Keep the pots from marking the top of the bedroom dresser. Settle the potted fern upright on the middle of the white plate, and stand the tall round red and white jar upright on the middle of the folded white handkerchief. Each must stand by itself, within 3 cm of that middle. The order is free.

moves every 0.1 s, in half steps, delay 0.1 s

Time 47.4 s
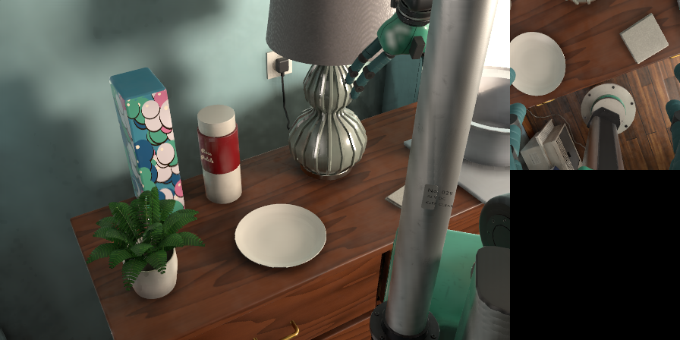C537 R556621475491596528599505514126t518426647i518574647m482574647r482426647e583529392

hold
R496506499501494498500
R491514498501486496500
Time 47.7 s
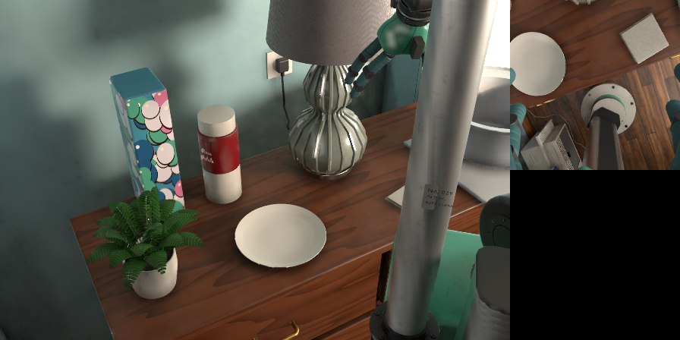C537 R556621475491595528599505515126t518426647i518574647m482574647r482426647e583529392

R481528497501472493500
R471542494502454488500
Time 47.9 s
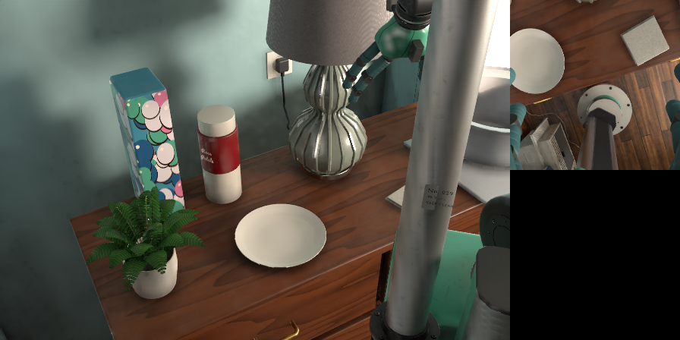C537 R555623475491596528598503521126t518426647i518574647m482574647r482426647e583529393

R461554493503438484500
R457562492506428481500
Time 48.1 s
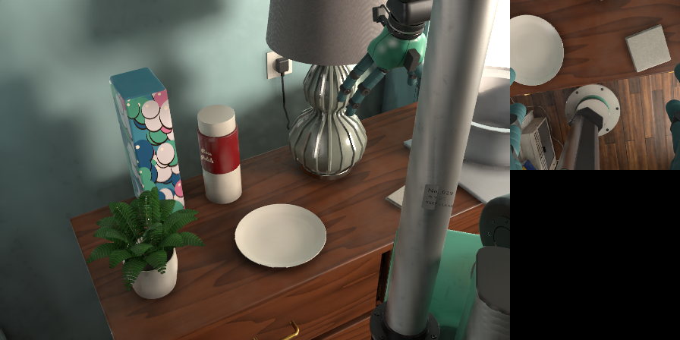C537 R551628474491596527592498539126t518426647i518574647m482574647r482426647e582530395

R456564494508422481500
R457560495513420482500
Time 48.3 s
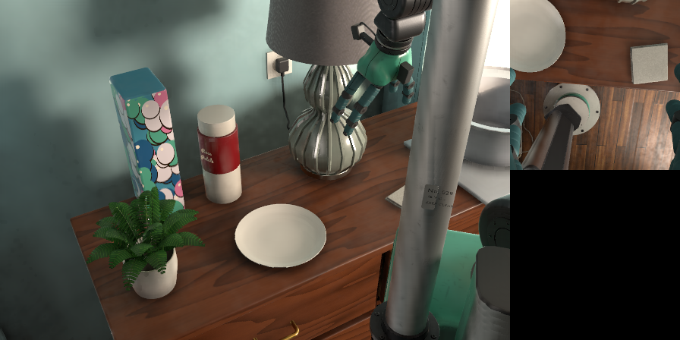C537 R547635473490596527578491562126t518426647i518574647m482574647r482426647e579531399

R457554501516420482500
R458548503516420482500
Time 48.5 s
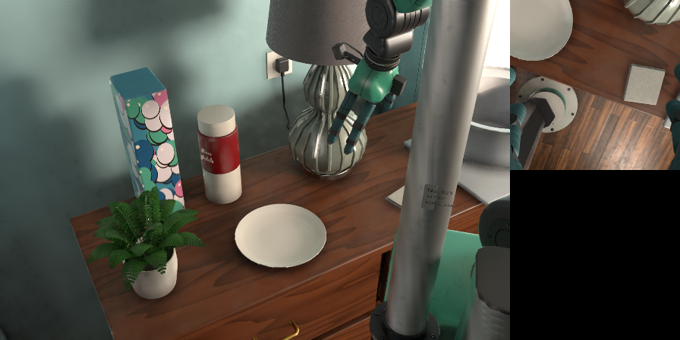C537 R542641473489595528556482581126t518426647i518574647m482574647r482426647e576532403

R457544508517422483500
R456542512520422483500
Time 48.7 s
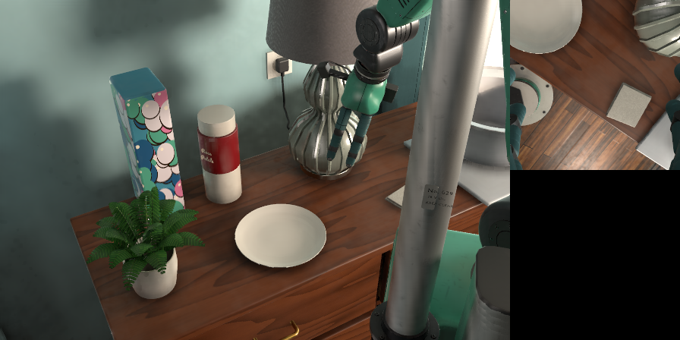C537 R538646474487594530529475592126t518426647i518574647m482574647r482426647e573533407

R451540514523422483500
R448538518524422484500
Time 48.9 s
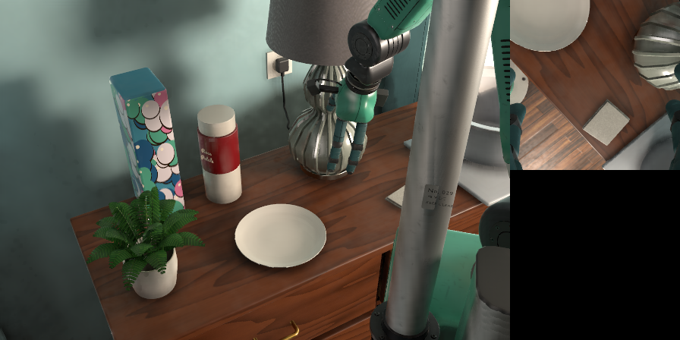C537 R533650475484593533501466594126t518426647i518574647m482574647r482426647e570535410

R446534523527424486500
R443532527530424486500
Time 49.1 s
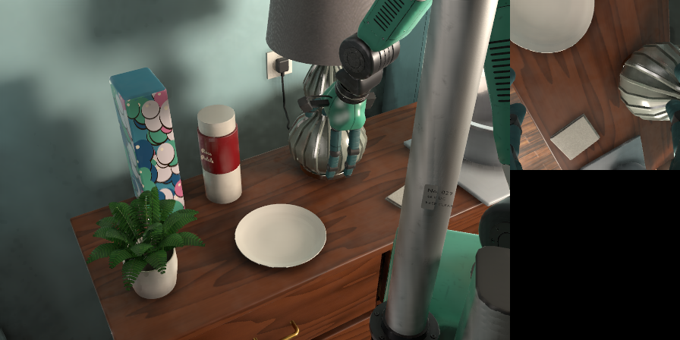C537 R527654477480591536473459587126t518426647i518574647m482574647r482426647e566537414

R444530526532430488500
R451524527530440489500
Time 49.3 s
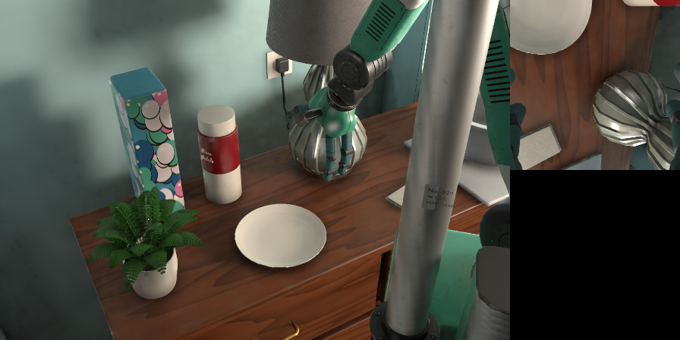C537 R521657480474588540448453571126t518426647i518574647m482574647r482426647e563539418

R458520527532446488500
R454518532536440486500
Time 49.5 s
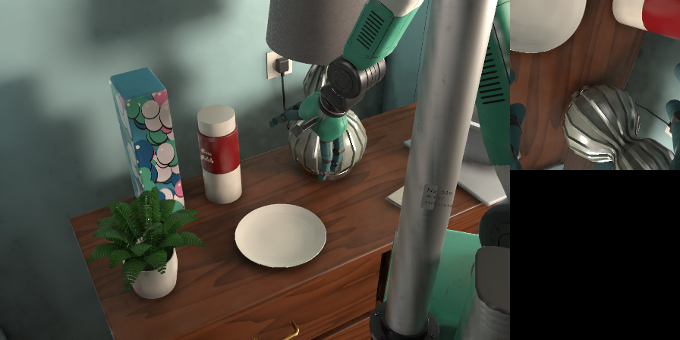C537 R516659483469585543434448554126t518426647i518574647m482574647r482426647e560542422

R449520535540434484500
R446520535544432482500
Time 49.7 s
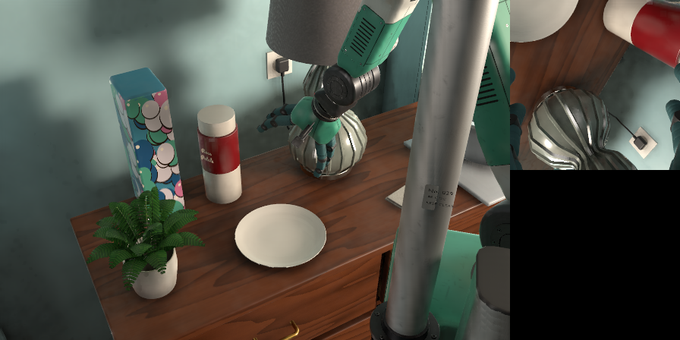C537 R511661487463581546421446531126t518426647i518574647m482574647r482426647e557545425

R447518534547434482500
R447518534547434482500
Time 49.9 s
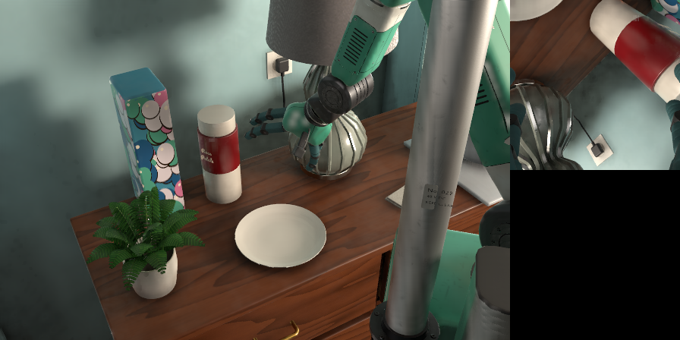C537 R505663491457576549414450502126t518426647i518574647m482574647r482426647e554548429

R450520534550436482500
R452520535552438482500
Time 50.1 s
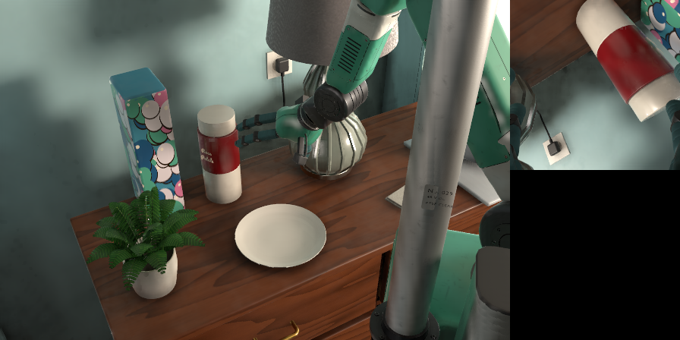C537 R500665494450570550414458473126t518426647i518574647m482574647r482426647e551552434

R455522535554442483500
R461522530553448484500
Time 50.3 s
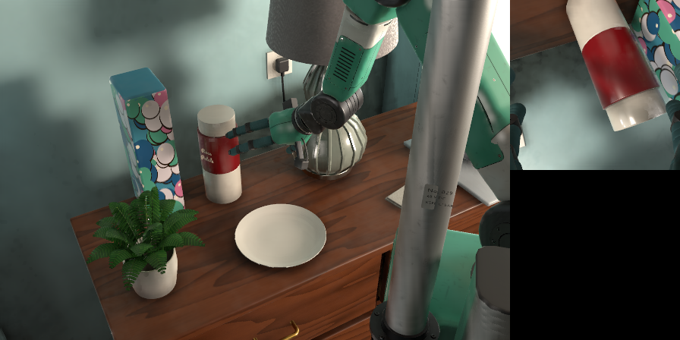C537 R494667498443564551420471448126t518426647i518574647m482574647r482426647e549557438

R468520525547456488500
R477514517535468490500
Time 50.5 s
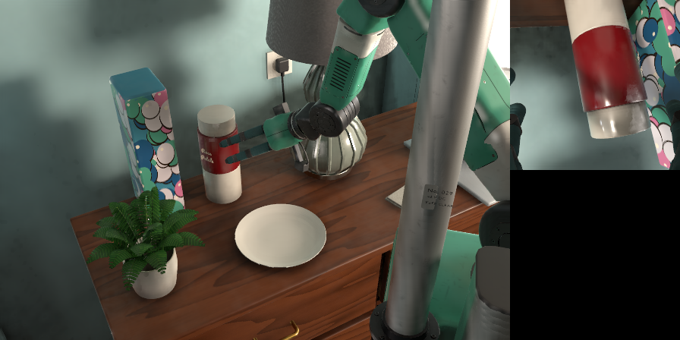C537 R490669501437558552430487430126t518426647i518574647m482574647r482426647e546562443

R487508510522480493500
R495504503513490498500
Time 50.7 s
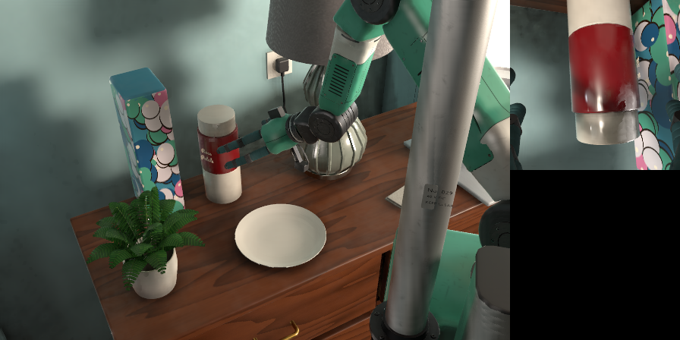C537 R488670503434554551437497422126t518426647i518574647m482574647r482426647e545566446

hold
hold
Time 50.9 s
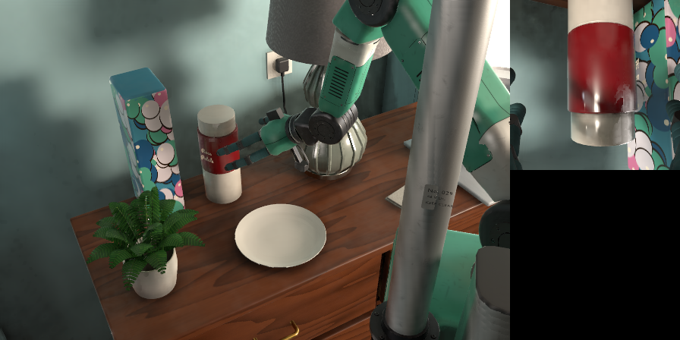C537 R487671503432553551440500420126t518426647i518574647m482574647r482426647e545567447

hold
R496502502
R489504504
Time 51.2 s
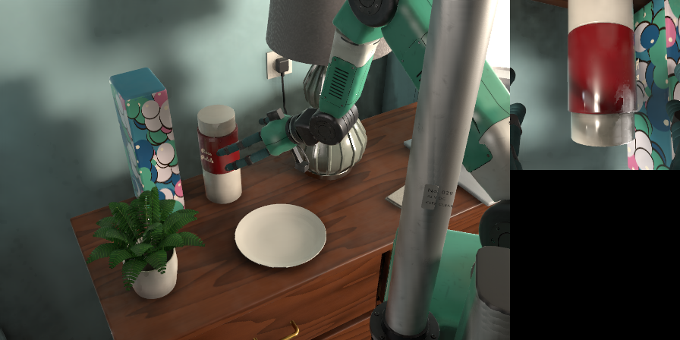C537 R488671503432553551440500420126t518426647i518574647m482574647r482426647e545567447

R476508506
R467510511t500501500i500499500m500499500r500501500
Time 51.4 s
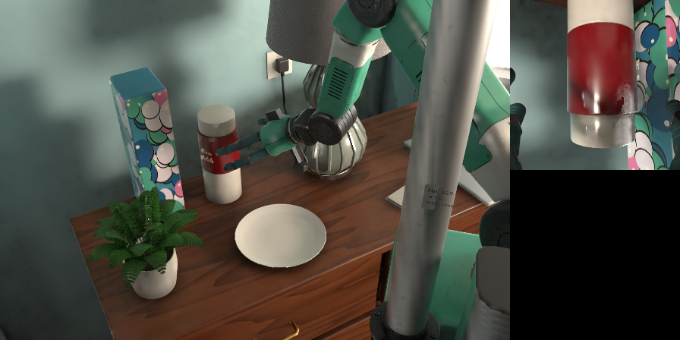C537 R487671504432553551440500420126t518426647i518574647m482574647r482426647e545568447

R460512516t500505501i500493502m500493502r500507502
R459510520t500504500i500496500m500496500r500504500
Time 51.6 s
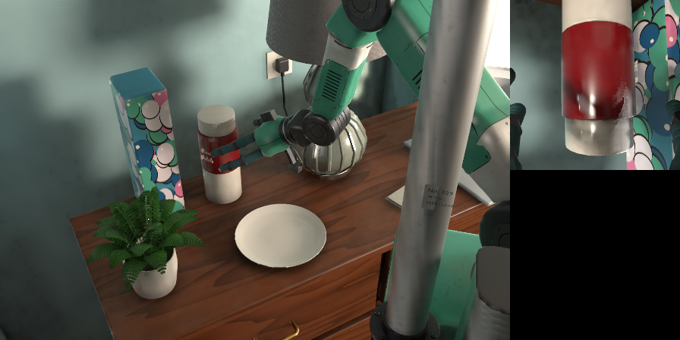C537 R483672504432553551440500420126t518426647i518573647m482574647r482426647e543570447

R462508523t500506502i500490503m500490503r500510503
R466504524t500502499i500499499m500499499r500501499
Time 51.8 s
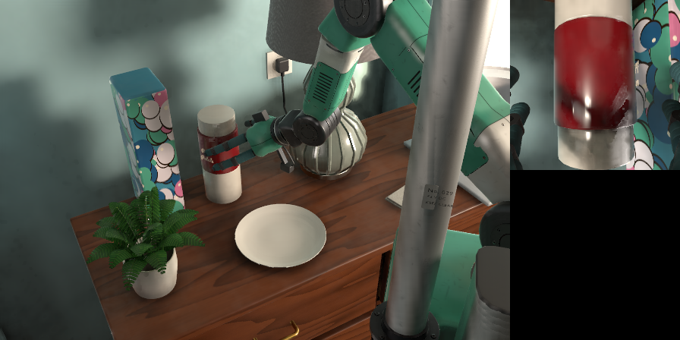C537 R479673507432553551440500420123t518430647i518569648m482569648r482431648e540572448

R471506522t500505501i500492502m500492502r500508502
R473504519t500500499i500502498m500502498r500498498
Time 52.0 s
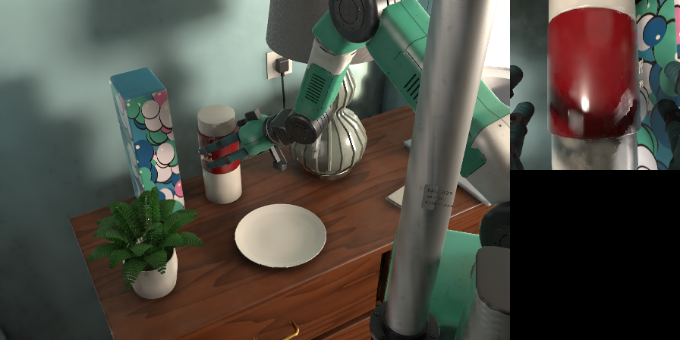C537 R475674509432553551440500420117t518433648i518565649m482565649r482435649e539574448

R480502514t500504501i500495501m500495501r500505501
R488500508t500498499i500505498m500505498r500495498
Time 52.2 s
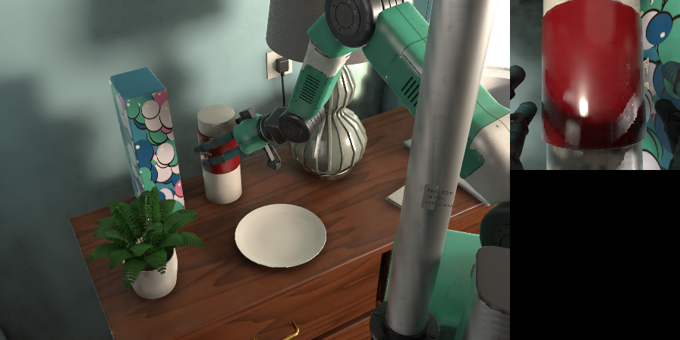C537 R472674511432553551440500420113t518434648i518563649m482563649r482437649e537576449

R493500505i500503499m500503499r500497499
hold
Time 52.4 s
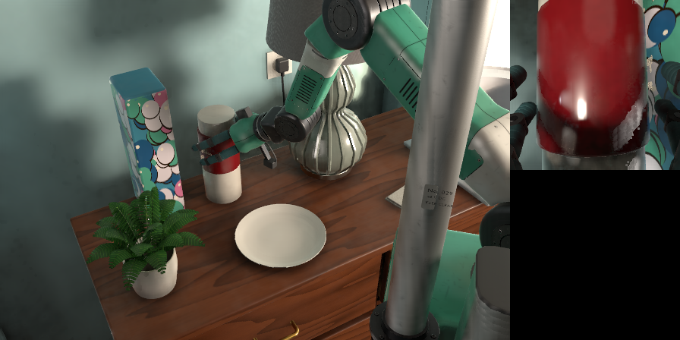C537 R471674512432553551440500420112t518435648i518563648m482563648r482437648e537576449

R500500500
Rt500507499i500496499m500496499r500504499
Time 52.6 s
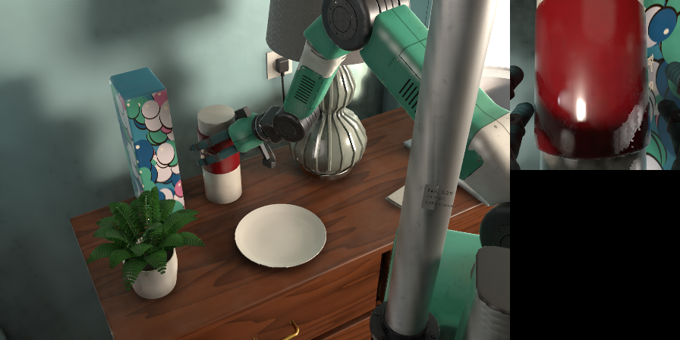C537 R471674513432553551440500420118t518433647i518567647m482567647r482433647e537577449

Rt500514500i500490500m500490500r500510500
Rt500512500i500489500m500489500r500511500
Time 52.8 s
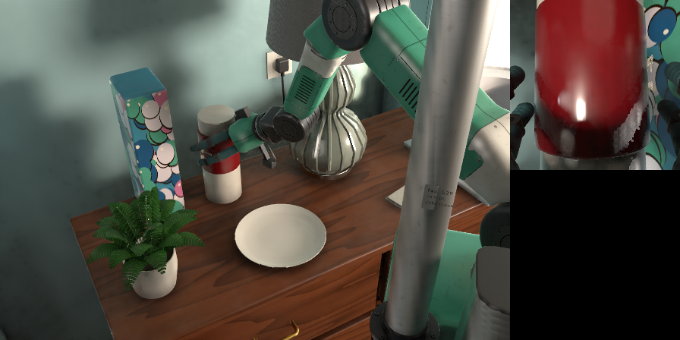C537 R471674512432553551440500420111t518437647i518564647m482564647r482436647e537577449

Rt500508500i500489500m500489500r500511500
Ri500489500m500489500r500511500
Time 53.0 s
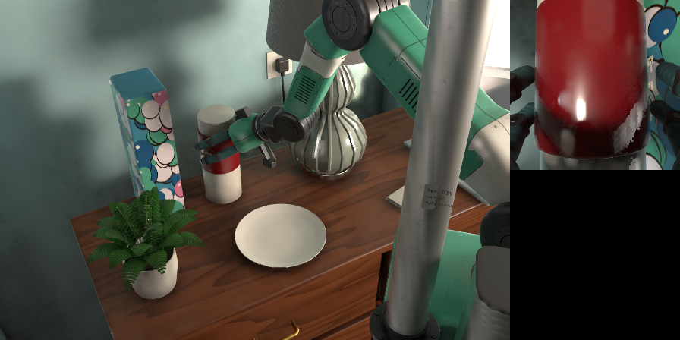C537 R471674512432553551440500420095t518445647i518557647m482557647r482443647e537577449

Rt500496500i500498500m500498500r500502500
Rt500504502i500486501m500486501r500515501
